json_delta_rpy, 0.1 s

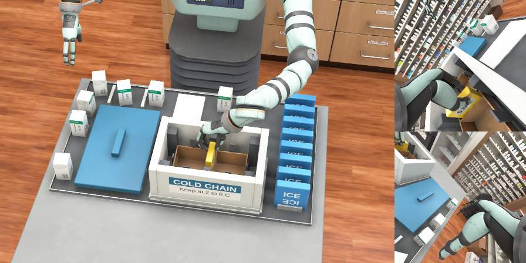R 412 -372 258, 0 0 -100, 100 0 0, 81, tips 13 -10 103, 18 89 104, 3 90 105. L 602 61 126, 10 -2 -99, 2 100 -1, 13, tips 13 -26 104, 17 -51 106, 3 -52 105. Base. Camera 1768 199 1579, -64 -10 -76, -15 99 0

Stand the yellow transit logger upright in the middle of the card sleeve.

{"right": {"position": {"x": 0.2, "y": -0.4, "z": -0.2}}, "left": {"position": {"x": 1.3, "y": 0.0, "z": -6.0}, "rotation": {"roll": 0.0, "pitch": 0.9, "yaw": 0.0}, "grip": 0.01}}
